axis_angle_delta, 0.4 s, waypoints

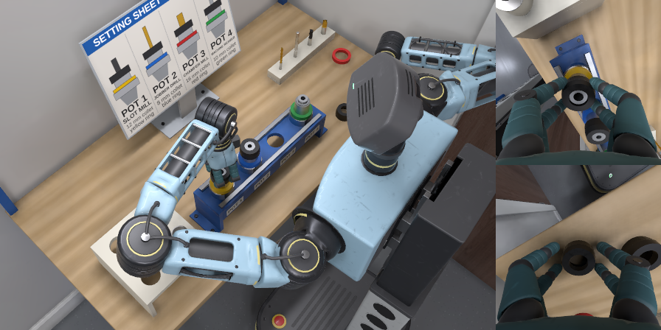R 237 -426 18, 0 0 -100, 54 84 0, 51, tips 19 -34 131, 19 34 131, -19 33 131, -19 -34 131. L 365 107 179, 0 0 -100, 88 -47 0, 29, tips 19 23 131, 19 -23 131, -19 -23 131, -19 24 131. Base. Camera -91 585 1301, 32 -41 -86, -78 -62 0

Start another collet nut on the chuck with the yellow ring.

right position: 0.0 0.0 0.0; gripper: 5.2; thumb: -0.1 0.0 -0.1; index: 0.0 0.0 0.0; middle: 0.0 0.0 0.0; ring: 0.0 -0.1 -0.1
left position: -0.1 0.0 0.1; rotation: 0.00 0.00 -1.00 58.0; gripper: 1.4; thumb: -0.1 -1.0 -0.3; index: 0.0 1.5 -0.4; middle: 0.0 1.6 -0.5; ring: 0.0 -1.7 -0.5
base: 0.0 0.0 0.0
